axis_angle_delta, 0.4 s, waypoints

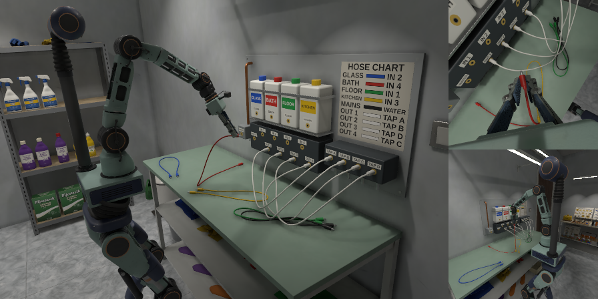R 559 -81 309, 37 -34 -87, -68 -74 0, 14. Base. Camera -203 -1270 700, 48 82 -32, 85 -53 -6

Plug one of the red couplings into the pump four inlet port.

position: 0.0 0.0 0.0; rotation: 0.09 1.00 0.00 0.1; gripper: 0.8
base: 0.0 -4.3 0.0
